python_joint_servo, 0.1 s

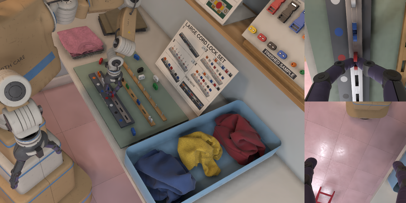R joints 121 11 -102 91 -84 29 78, 388 -130 350, 0 0 -100, 0 100 0, 126, tips 0 -74 146, 0 74 147. L joints 71 81 -119 127 -52 -29 17, 160 422 50, -3 1 -100, 34 94 0, 0, tips 0 9 146, 0 -7 146. Torso joints 557. Base. Camera 812 -316 1153, -33 57 -75, 77 63 14
right.servo_j([2.110, 0.197, -1.782, 1.592, -1.462, 0.515, 1.368])
right.gripper.move(0.126)
right.move_thumb(0.000, -0.074, 0.146)
right.move_index(0.000, 0.074, 0.147)
left.servo_j([1.247, 1.406, -2.080, 2.208, -0.900, -0.503, 0.299])
left.gripper.move(0.000)
left.move_thumb(0.000, 0.009, 0.146)
left.move_index(0.000, -0.007, 0.146)
torso.move(0.557)
base.move(0.000, 0.000, 0.000)

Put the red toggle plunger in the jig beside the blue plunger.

left.servo_j([1.246, 1.405, -2.081, 2.206, -0.897, -0.502, 0.298])
left.gripper.move(0.004)
left.move_thumb(0.000, 0.012, 0.146)
left.move_index(0.000, -0.010, 0.146)
